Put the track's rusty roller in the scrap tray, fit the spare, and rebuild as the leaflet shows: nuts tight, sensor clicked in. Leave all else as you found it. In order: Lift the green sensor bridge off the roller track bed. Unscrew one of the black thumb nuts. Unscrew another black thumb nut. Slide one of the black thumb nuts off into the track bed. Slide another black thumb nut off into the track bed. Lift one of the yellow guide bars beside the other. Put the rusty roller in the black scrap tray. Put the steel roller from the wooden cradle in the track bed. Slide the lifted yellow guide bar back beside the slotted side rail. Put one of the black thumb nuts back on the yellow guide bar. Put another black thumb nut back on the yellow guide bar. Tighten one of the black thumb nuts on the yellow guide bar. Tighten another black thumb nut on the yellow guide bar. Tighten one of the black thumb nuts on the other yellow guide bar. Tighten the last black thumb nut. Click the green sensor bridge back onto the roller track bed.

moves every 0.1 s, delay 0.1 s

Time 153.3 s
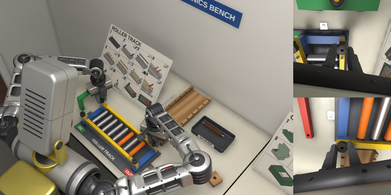C548 R507780431500600500422500563025e540714368 L444780491500600500592500538024e373715483

R500500500500553500500 L500500500500554500500e499500500
R500501500500554500500 L500500500500554500500
R500501500500554500500e499494500 L500500500500553500500
R500501500500553500500 L500500500500553500500
R500501500500553500500 L500500500500554500500
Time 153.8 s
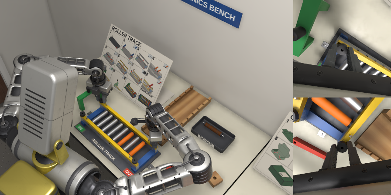C548 R507780431500600500502500600025e540713368 L444780491500600500587500451024e373716483

R500501500500550500500 L500500500500550500500
R500501500500531500500 L500500500500531500500
R500501500500511500500 L500500500500511500500
hold
hold
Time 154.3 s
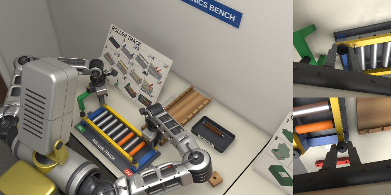C548 R507781431500600500564500577025e539712368 L444780491500600500536500407024e373718484

R500501500500500500514 L500500500500500500514
R500501500500500500507 L500500500500500500508
hold
hold
R500499500500496500500 L500500500500496500500
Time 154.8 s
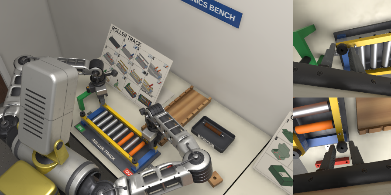C548 R507781431500600500565500576032e539712368 L444780491500600500536500407032e373718484

R500499500500477500500 L500500500500477500500e501497500
R500500500500457500500 L500500500500458500500
R500500500500448500500 L501500500500449499500
R500500500500447500500 L500501500500447500500e500496499
R500500500500447500500e500500499 L499500500500446500500
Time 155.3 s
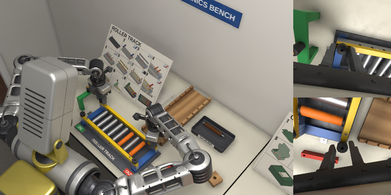C548 R507781431500600500517500599032e540713368 L445780491500600500578500438032e373717484

R500500500500447500500 L500499500500446500500
R500499501501446500500 L500500500500447500500
R500500500500446500500 L501500500500447500500
R500500500500447500500 L501500500500446499500
R500500500500447500500e500501500 L500500500500446499500e500494499
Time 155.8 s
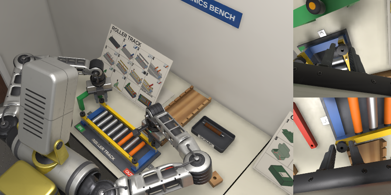C548 R507781431500600500425500567032e540714367 L444780491500600500594500533032e373715483

R500500500500447500500 L499500500500447500500
R500500500500446500500 L500500499500447500500
R500500500500446500500 L500500500500446500500
R500500500500447500500e500500500 L500500500500446500500
R500500500501447500500 L500500500500447500500
